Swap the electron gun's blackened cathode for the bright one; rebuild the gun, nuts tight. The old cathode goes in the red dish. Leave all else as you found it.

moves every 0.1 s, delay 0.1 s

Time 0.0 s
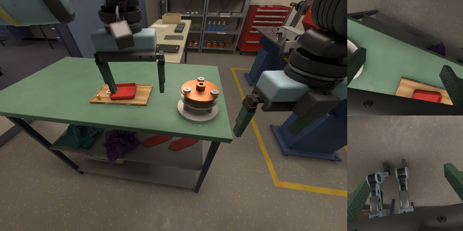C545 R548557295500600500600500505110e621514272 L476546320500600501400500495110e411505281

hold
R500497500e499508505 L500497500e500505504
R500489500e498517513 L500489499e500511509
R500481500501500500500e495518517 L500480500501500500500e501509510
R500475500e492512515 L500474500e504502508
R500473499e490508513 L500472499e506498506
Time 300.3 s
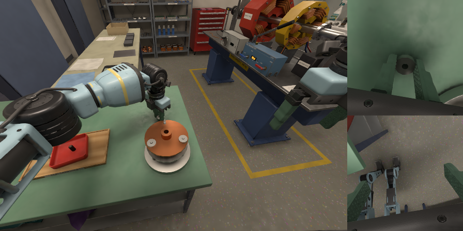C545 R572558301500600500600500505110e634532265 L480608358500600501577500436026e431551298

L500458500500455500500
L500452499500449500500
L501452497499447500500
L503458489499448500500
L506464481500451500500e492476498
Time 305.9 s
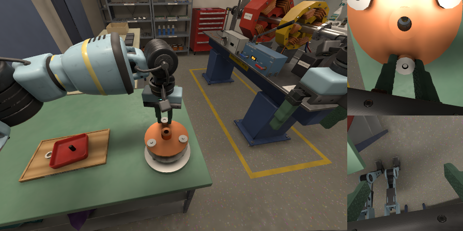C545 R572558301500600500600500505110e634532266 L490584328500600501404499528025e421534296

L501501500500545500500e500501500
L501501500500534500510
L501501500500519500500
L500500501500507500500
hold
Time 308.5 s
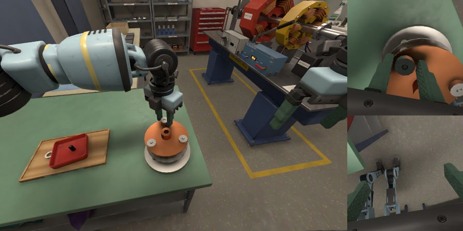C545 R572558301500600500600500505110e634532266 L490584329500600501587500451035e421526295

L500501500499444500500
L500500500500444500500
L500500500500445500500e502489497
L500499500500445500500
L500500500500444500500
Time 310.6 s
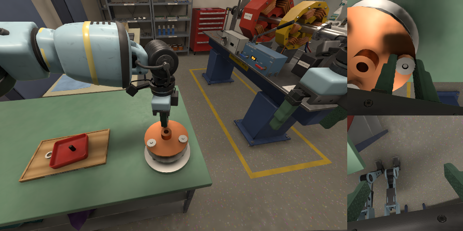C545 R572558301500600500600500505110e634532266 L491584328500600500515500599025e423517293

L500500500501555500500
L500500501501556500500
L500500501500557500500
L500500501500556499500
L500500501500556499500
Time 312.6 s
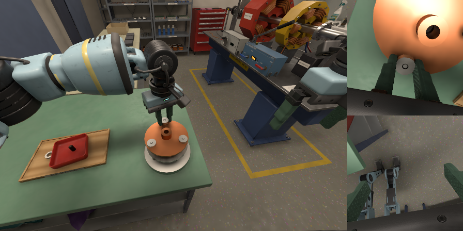C545 R572558301500600500600500505110e634532266 L490584329500600501408500460025e421533296

L501500500500556500500
L501500500500556500500
L500500500500555500500
L500500500500546500500
L500500500500534500510e500499500
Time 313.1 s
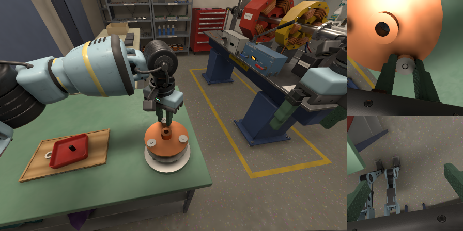C545 R572558301500600500600500505110e634532266 L490584329500600501418499557025e421535296

L500500500500519500500
hold
hold
hold
hold
L500500500500477500500
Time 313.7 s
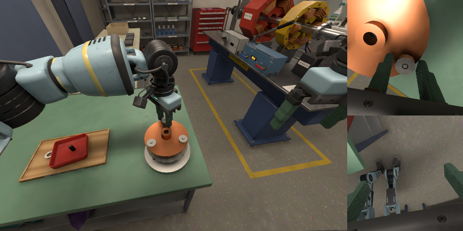C545 R572558301500600500600500505110e634532266 L490584328500600501434499575035e421535296

L500500500500454500500
L500499500500445500500
L500499500500445500500
L500500500499445500500e500494499
L500501500499445500500
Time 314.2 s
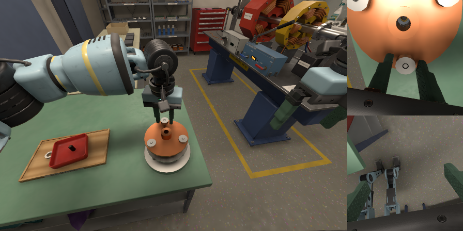C545 R572558301500600500600500505110e634532266 L490584329500600501401500490035e421533296

L500500500500444500500
L500500500500444500500
L500500500500444500500
L500500500500445500500e500494499
L500500500500445500500
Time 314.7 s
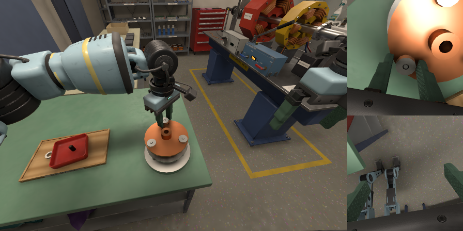C545 R572558301500600500600500505110e634532266 L490584329500600501449500414035e421531296

L500500500500444500500
L500500500500444500500
L500500500500445500500e501493499
L500500500500445500500
L500500499500445500500
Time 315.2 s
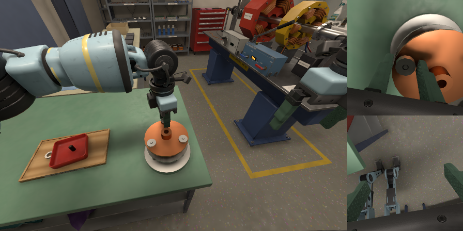C545 R572558301500600500600500505110e634532266 L490584328500600501548501412035e421528295

L500499500500445500500
L500500500500444500500e501490498
L500500500500444500500
L500500500500445500500
L500500500500444500500
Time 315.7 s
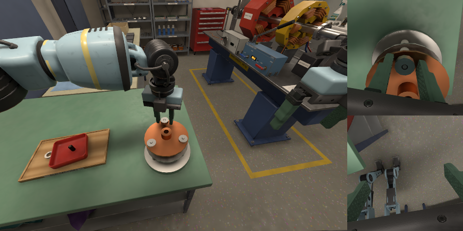C545 R572558301500600500600500505110e634532266 L490584328500600501600500506035e422523294

L500500500500444500500
L500500500500445500500
L500500500499445500500
L500500500500445500500e503489497
Re500498499 L500500500500446500500
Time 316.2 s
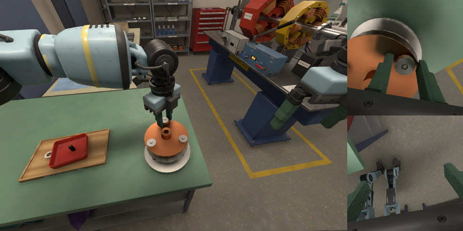C545 R572558301500600500600500505110e634532266 L490584328500600501555500584035e422520294

L500500500500455500500
L500499500500466500500
L500501500500481500500
L500500500
hold
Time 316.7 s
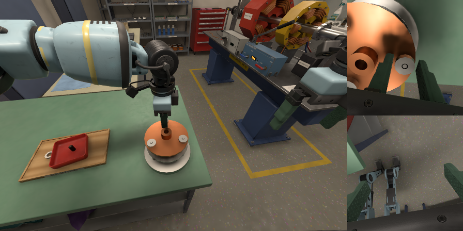C545 R572558301500600500600500505110e634532266 L491584329500600501496499600035e424516292

L500499500500500500465
hold
L500500500
hold
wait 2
L500500500500523500500
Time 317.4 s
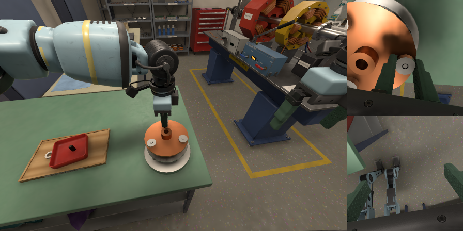C545 R572558301500600500600500505110e634532266 L491584328500600501495499600025e424516292

L500500500500547500500
L500500500500556500500
L500500500500556500500
L500500501500556500500
L500500501500556500500
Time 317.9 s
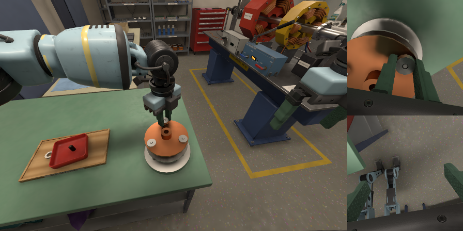C545 R572558301500600500600500505110e634532266 L490584328500600501579500561025e422522294

L500500501500556500500e499506501
L500500501500555500500
L500500501500556500500
L500500501500556500500
L501500501500556500500
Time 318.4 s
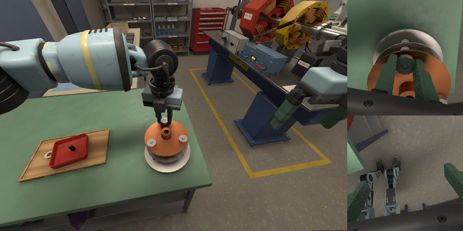C545 R572558301500600500600500505110e634532266 L490584328500600501596500472025e421525295

L501500501500556500500e498504500
L501500501500556499500
L501500501500556499500
L501500501500556499500
L501500501500556499500
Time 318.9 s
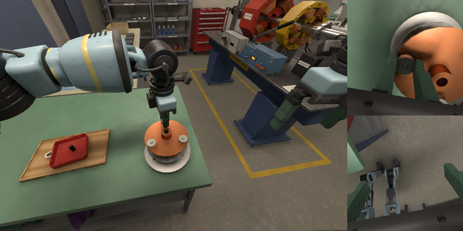C545 R572558301500600500600500505110e634532266 L490584328499600501524501403025e421528295

L501500500500556499500
L501500500500556499500e501503501
L501500500500556500500
L501500500500556500500
L501500500500556500500
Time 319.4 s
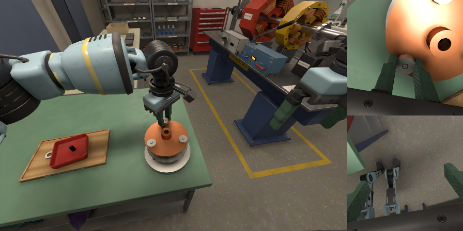C545 R572558301500600500600500505110e634532266 L490584329499600501429500430025e421531296

L501500500500556500500
L501500500500556500500
L501500500500556500500e499503500
L500500500500556500500
L500500500500554500500
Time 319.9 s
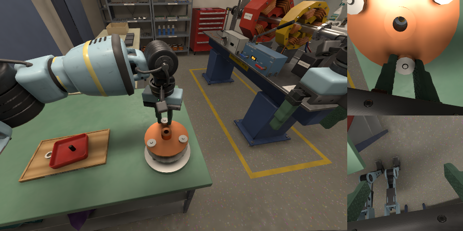C545 R572558301500600500600500505110e634532265 L490584328500600501407499536025e421534296

L500500500500546500500
L500500500500534500510
L500500500500519500500
hold
hold
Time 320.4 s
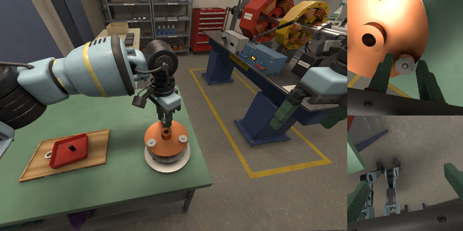C545 R572558301500600500600500505110e634532266 L490584328500600501437499578035e421535296

hold
hold
L500500500500477500500e499495499
L500500500500455500500
L500500500500446500500
L500500500500445500500
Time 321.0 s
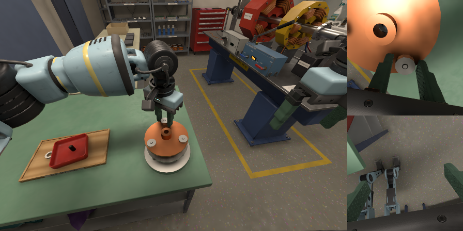C545 R572558301500600500600500505110e634532266 L490584328499600501411499545035e421534296

L500500500500445500500
L500500500500445500500e500493499
L500500500500445500500
L500499500500445499500
L500500500500445499500
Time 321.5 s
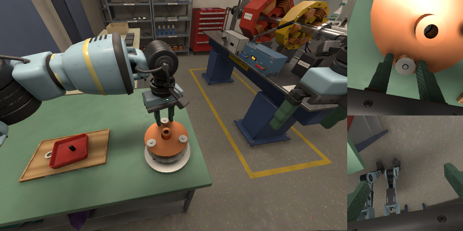C545 R572558301500600500600500505110e634532266 L490584328499600501415500447035e421532296

L500500500500445500500
L500500500500445500500
L500500500500445500500
L500500500499445500500e501493499
L500500500500445500500
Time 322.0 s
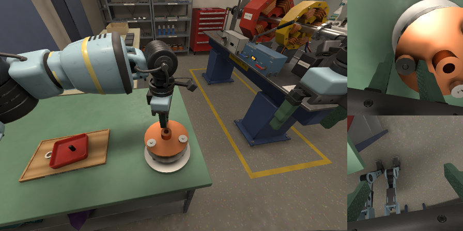C545 R572558301500600500600500505110e634532266 L490584328500600501502501400035e421530296

L500500500500445500500
L500500499500445500500
L500500500500445500500
L500500500500445500500e502492499
L500500500500445500500
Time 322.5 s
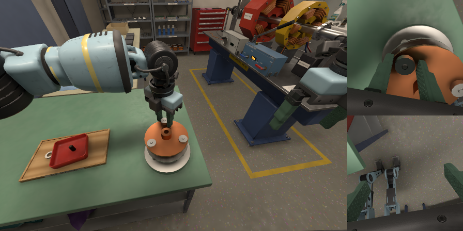C545 R572558301500600500600500505110e634532266 L490585328500600501586500449035e421527295

L500499500500445500500
L500499500500445500500
L500501500499445500500e503491499
L500500500500445500500
L500499501500445500500
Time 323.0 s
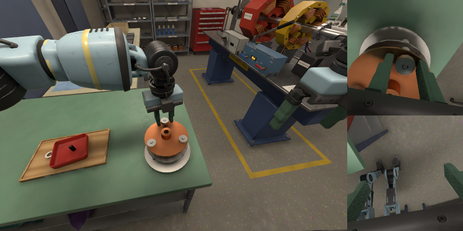C545 R572558302500600500600500505110e634532266 L490585329500600501588500547035e422524294

L500501500499445500500
L500500500500446500500
L500500500500455500500
L500500500500467500500
L500500500500482500500e504494499
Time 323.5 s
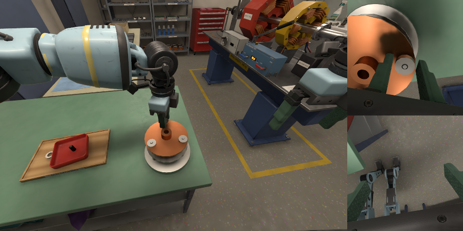C545 R572558302500600500600500505110e634532266 L490585329500600501515499599035e423519293

L500500500500493500500
hold
L500499500500501500465
hold
hold
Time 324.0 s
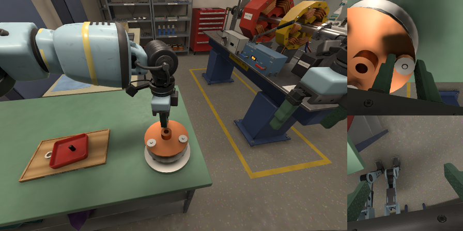C545 R572558301500600500600500505110e634532266 L490584328500600501505499600025e423517293

hold
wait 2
L500500500500523500500
L500500500500546500500
L500500500500554500500
L500500500500555500500
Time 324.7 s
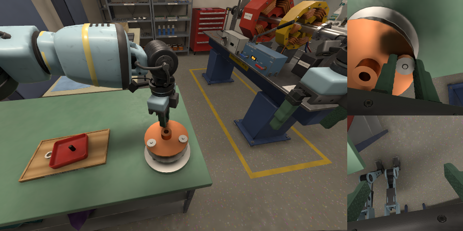C545 R572558301500600500600500505110e634532266 L490584328500600501537499593025e423519293

L500500500500555500500
L500500500500556500500
L500500500500556500500e498506501
L500500500500556500500
L500500500500556499500
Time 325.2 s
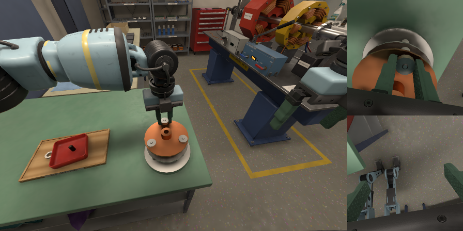C545 R572558301500600500600500505110e634532266 L490584328499600500600500505025e422525295

L500500500500555499500
L500500500500555499500
L500500500500556499500e499505501
L500500500500556499500
L501500500500555499500
